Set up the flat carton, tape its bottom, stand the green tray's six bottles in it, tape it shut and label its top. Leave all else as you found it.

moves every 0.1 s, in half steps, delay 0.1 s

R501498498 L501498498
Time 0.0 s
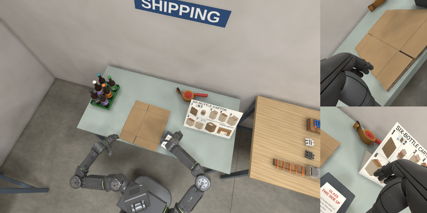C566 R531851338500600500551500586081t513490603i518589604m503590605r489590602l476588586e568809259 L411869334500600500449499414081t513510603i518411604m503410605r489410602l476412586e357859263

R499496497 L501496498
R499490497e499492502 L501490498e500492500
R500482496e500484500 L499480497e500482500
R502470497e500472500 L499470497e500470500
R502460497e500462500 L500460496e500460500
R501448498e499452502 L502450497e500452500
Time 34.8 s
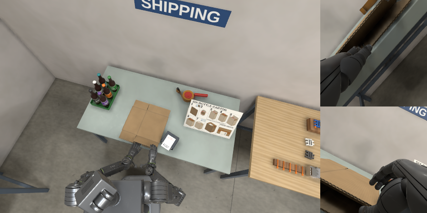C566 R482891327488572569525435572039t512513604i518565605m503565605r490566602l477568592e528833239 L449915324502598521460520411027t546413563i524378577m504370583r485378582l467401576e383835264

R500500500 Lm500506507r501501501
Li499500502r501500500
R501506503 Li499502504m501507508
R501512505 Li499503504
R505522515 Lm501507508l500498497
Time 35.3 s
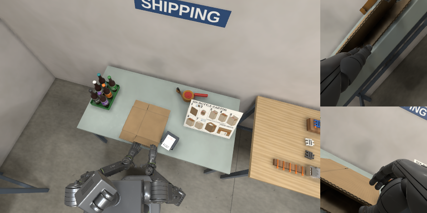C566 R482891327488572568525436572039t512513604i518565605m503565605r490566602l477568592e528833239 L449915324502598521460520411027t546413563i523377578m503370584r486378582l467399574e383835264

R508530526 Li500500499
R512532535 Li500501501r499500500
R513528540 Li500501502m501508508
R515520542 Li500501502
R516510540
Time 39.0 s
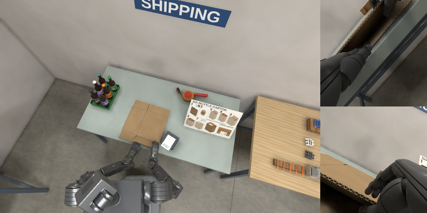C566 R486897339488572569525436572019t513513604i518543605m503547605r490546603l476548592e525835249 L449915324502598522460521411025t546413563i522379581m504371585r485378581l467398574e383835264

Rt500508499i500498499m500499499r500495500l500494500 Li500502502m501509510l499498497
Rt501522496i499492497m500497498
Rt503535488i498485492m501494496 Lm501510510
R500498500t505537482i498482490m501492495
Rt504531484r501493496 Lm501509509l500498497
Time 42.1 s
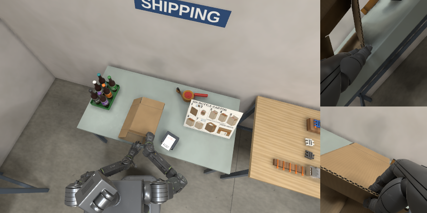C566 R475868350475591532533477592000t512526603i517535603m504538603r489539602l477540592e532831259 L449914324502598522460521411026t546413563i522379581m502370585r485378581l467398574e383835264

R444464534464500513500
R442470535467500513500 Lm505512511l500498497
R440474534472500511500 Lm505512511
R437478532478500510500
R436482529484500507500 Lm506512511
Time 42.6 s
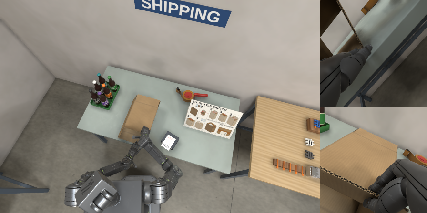C566 R466862355468594513534499594000t512526603i517535603m504538603r489539602l477540592e524830272 L449915324502598522460521411025t546413563i522380581m502371585r485378581l467399575e383835264

R437488527 Ll499498497
R447498522495500501500 Lm506512511
R460508516
R476514509t507536480m501493495r502495498
R487516506e491498507
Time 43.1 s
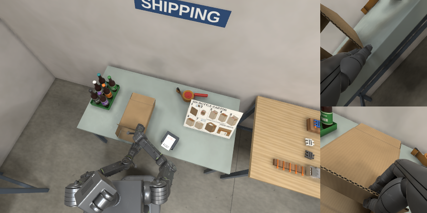C566 R455860359466594506533506594000t512526603i517535603m504537603r489538602l477540592e515829280 L448915324502598522461521411025t546413563i523380581m504371586r485378581l467399574e383835264

R493518503
hold
Rm501494496r500497498
Rt505536481i497483489m501494497r501496497
Ll500501500
hold
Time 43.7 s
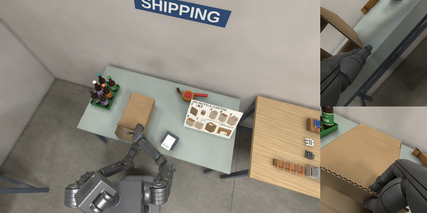C566 R454861359465594506533506594000t513526603i517535603m504538602r490538601l477540592e514829281 L448914324502598522460521411025t546413563i523380581m504372586r485378581l467398574e383835264

Ll500498497
R490522505r500497498
R480526509 Lm504511510
R480528509
Li500501501
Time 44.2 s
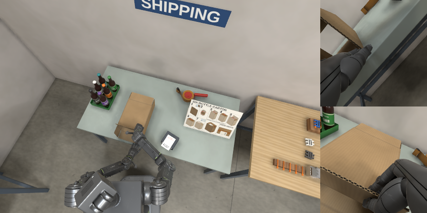C566 R452861360465593506533506594000t513526603i517535603m504537602r490538601l477540592e513829281 L448914324502598522460521411025t546413563i523380582m504372586r485378581l467399574e383835264

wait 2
Lm504510510
hold
L500506500
L501498503496500502500m503510510l500501500
L500486504496498502500m503510509
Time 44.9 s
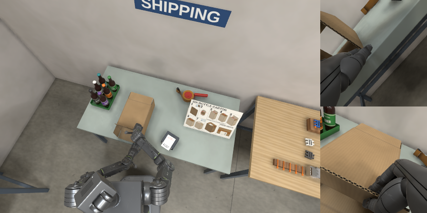C566 R451861360465593506533506594000t513525603i517534603m504537602r490538601l477540592e512829282 L448914323502598522460521411025t546413563i522380582m504372586r485378581l467398574e383835264

L508466495493492500500m503509509l499498497
L519448484489486498500i500499499m503509508
L536436463484480495500m501507506
L553430450481478496500m498497497
L571432452484482495500m497493493e530510485
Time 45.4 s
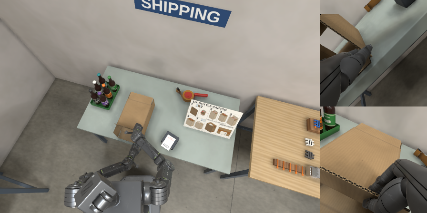C566 R451861360465593506533506594000t513525603i517534603m504537602r490538601l477540592e512829282 L450908321502598518466518408019t546413563i521380582m507382596r485378581l467399574e381835263

L583438466488488497500i503499499m497492493
L576454497i501499499m499495495
L562470525496496500500m500495495l500501500
L536486545l500498498
L510496553m500498498
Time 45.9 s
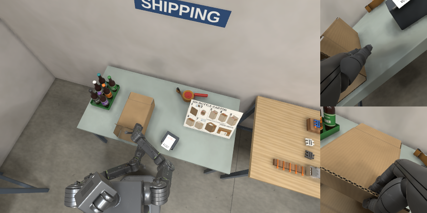C566 R451861360465593506533506594000t513525603i517534603m504537602r490538601l477540592e512829282 L464897316502599511475511404025t546413563i523379581m504373588r485378581l467399574e389837262

L482500550
L457502544l500500499
L445502549m500500499l500498498
Rl500499499 L442502554m500499499e457486528
L447502561m500500499
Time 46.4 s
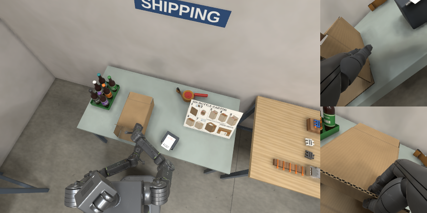C566 R451861360465593507533505594000t512525603i517534603m504538603r489539601l477540592e512829282 L461896325502599511475511404025t546413563i523379581m504371586r489379582l467397572e389836266

L454502568m500501500r496499499
L467502567m500501501r493498498l501502502
L477504561r490496496
L487504546m497500500r489495496l503501501
L492504528m496497497r494497497l501498498
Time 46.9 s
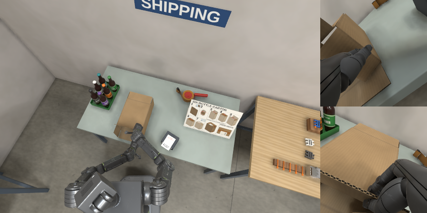C566 R451861361465594507533505594000t512525603i517535603m504539603r489540601l477539591e512829282 L454896335503599512474512404024t546413563i523379581m509374588r487379582l466399573e384833271

Lr499500500l500498498
Lm494494494
Lm493494494
Lm492494494r501501500
Lm492494493r501501500
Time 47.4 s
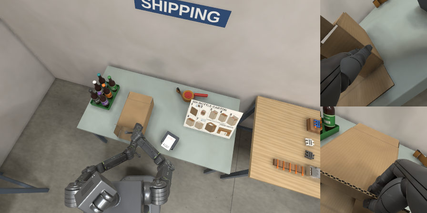C566 R451861361465594507533505594000t512525603i517534603m504539603r489540601l477540591e512829282 L454897337503599511475511404024t546413563i523379581m508375590r485380585l466397571e385832273

Lm491494493r500497497
L496500502m491493491r500496495
L486500489m492493491
L472498469500500500500m493494492r500500499
L449498446500502500500m496493491r500501500
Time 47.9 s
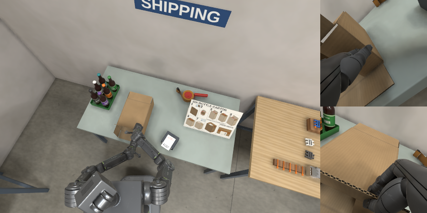C566 R451861361465594507533505594000t512525603i517534603m504539603r489540601l477539591e512829282 L453897336502599511475511404025t546413563i523379581m501373588r485380585l466397571e384833273

L428498429500508500500m496495493r500497496e408496454
L404500435501520503500e383480465
L388500454500534504500m499498497
L376502474501544505500m501500500
L371502490501548505500m507503505
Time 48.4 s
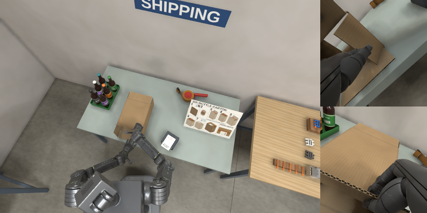C566 R451861361465594507533505594000t512525603i517534603m504539603r489540601l477539591e512829282 L438896325502599511464511407028t546413563i523379581m496366578r486381585l466397571e368831266

L367500508501546505500m507504506r500501500
L363500525502542504500m505504505r499498497
L362500539501538503500
L362500548501536503500
L362500550502536504500r500497496
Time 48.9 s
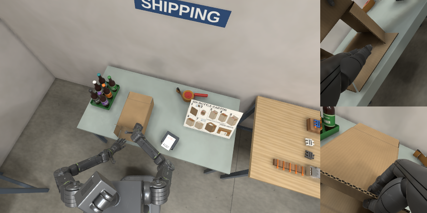C566 R451861361465594507533505594000t512525603i517534603m504539603r489540601l477539591e512829282 L413896328502599512439511422025t546413563i523379581m503371585r485381586l466397571e347817268

L363500553502534504500
L371500563502528504500
L385498575501518503500
L419498589
L459496592499504502500
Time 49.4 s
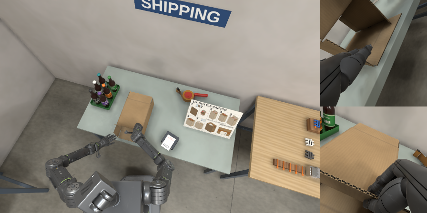C566 R451861361466594507533505594000t512525603i517534603m504539603r489540601l477539591e512829282 L389897339503599513425511435025t546413563i523379581m503371585r486381585l466397571e339802280

L502496578
L536496557
L559498526
L572500504
L579500489500496500500
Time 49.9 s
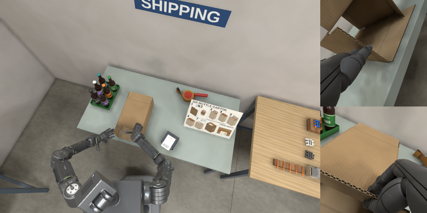C566 R451861361465594507533505594000t512525603i517534603m504539603r489540601l477539591e512829282 L391896351503599513424510436025t546413563i522379581m503371585r486381585l466397571e346798292

L585500483500492500500
L590500486500484500500
L592500490500478500500i504498498m503499500e525552478
L585500498500476500500i503499498m505497498
L571500506502478501500i501500500m506495496
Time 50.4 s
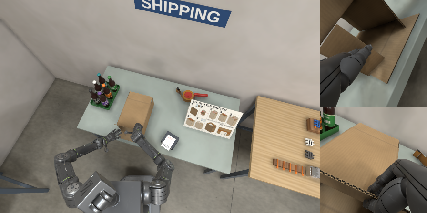C566 R451861361466594507533505594000t512525603i517534603m504539603r489540601l477539591e512829282 L404896349502599513430511430022t546413563i522379581m497377591r486381585l466397571e349805289

L556500512502480501500m505495495
R500522496 L542500516500484500500i499500501m506494493
R504520493 L532498517500486500500m506493492
R511518490 L523498516500490500500m506494492
R516514489 L513498513m503493492r500497496
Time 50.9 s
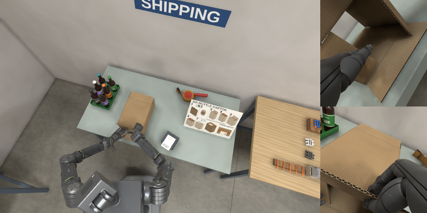C566 R452861361466594507533505594000t512526603i517535603m504539603r489540601l477539591e512829282 L415896351500599513440511421024t546413563i522379581m506374589r485381586l466397571e354811287

R519512488 Lm501494492
Lm501495494r499496494
Lr498496493
L500498500m499497496r498496493
Lm497498497r498496493
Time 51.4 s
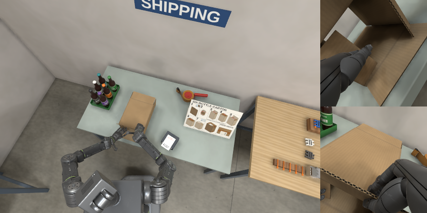C566 R454861360466594507533505594000t512526603i517535603m504539604r489540602l477539591e514829280 L416896352500599513441511420027t546413563i522379581m510369582r486381585l466397571e356812288

Lm496499498r497496493
Lm495499498r497496493
L498498499m495500500r498496493
L495498490500502500500m495501502r498497493
L485498479500506500500m494502503r498496492
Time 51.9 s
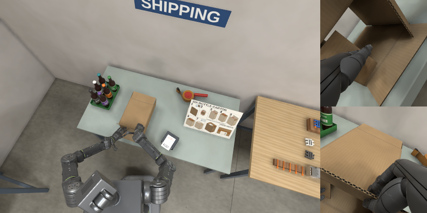C566 R454861360466594507533505594000t512526603i517536603m504539604r489540602l477539591e514829280 L416896352500599513441511420027t546413563i522379581m507369581r485379583l466397571e356812288

R498508492504500498500 L468496467500512500500r498497492
R496504491512500496500 L449496457500518500500m499502502r500500501
R494498487524500491500 L429496462500524500500m501501502r501502504
R493494484536500487500 L413496471500526500500r502502504
R492492479543500484500 L401494490501522498500m501500501r501502503
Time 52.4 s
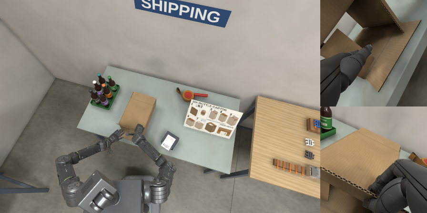C566 R454861359468594514533497594000t512526603i517536603m504539604r489540601l477539591e515830278 L408896346501599514434511426026t546413563i522379582m503371585r484377580l466397571e349809285

R491494476547500484500e505514461 L393494508505516496500
R492496474548500482500 L390492527510502492500
R492500474550500483500 L393492538512492488500m500500499
R494504475550500483500i497481488m501492495 L409492539512484488500m500499499
R494506475550500483500 L429494537511482490500m501500500
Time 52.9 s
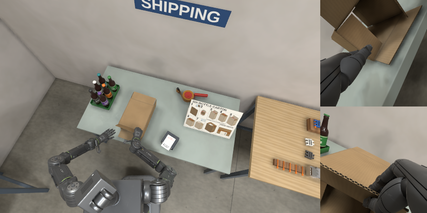C566 R453860356479588543532465588000t513527603i517536603m504538604r489539601l477539591e515833271 L388895349506598518430517430025t546413563i522379582m503371586r485379582l466397571e341802283

R494508475550500483500 L455496524509486493500m500501501
R491510476548500482500 Lm500501501
R494508480543498484500t505534481i497479487r501497499 L491498504
R494506482533498487500
R498504487523498493500
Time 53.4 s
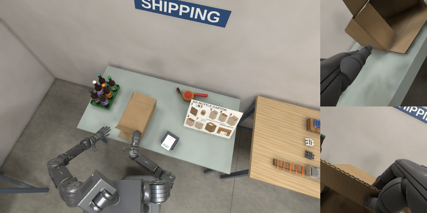C566 R452861353488573568526436573000t513527603i517537604m503538604r489539601l477539591e514835264 L381894353508597523436523427025t546413563i522379582m504371586r485379582l466397571e341804280

hold
R500500496505500499500
hold
hold
hold
